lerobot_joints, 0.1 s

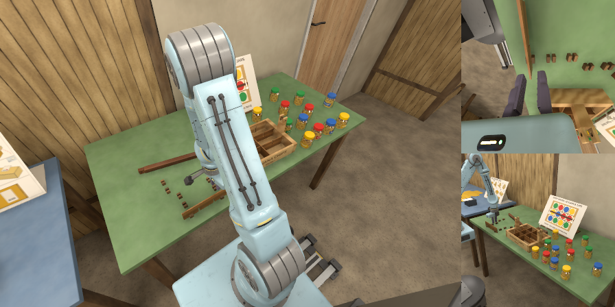R joints 1 32 -10 138 25 13 40, 399 -56 98, 0 0 -100, 98 18 0, 20. Torso joints 526. Base. Camera 5 140 752, 55 -38 -74, -57 -82 0
{"j1.pos": 0.9, "j2.pos": 32.3, "j3.pos": -10.2, "j4.pos": 137.7, "j5.pos": 24.6, "j6.pos": 13.3, "j7.pos": 39.5, "grip.pos": 28, "t1.pos": 526.3, "forward.pos": 0.0, "left.pos": 0.0, "turn_left.pos": 0.0}

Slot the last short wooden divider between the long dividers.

{"j1.pos": -3.1, "j2.pos": 33.2, "j3.pos": -8.2, "j4.pos": 140.8, "j5.pos": 33.2, "j6.pos": 8.8, "j7.pos": 47.8, "grip.pos": 28, "t1.pos": 526.2, "forward.pos": 0.0, "left.pos": 0.0, "turn_left.pos": 0.0}
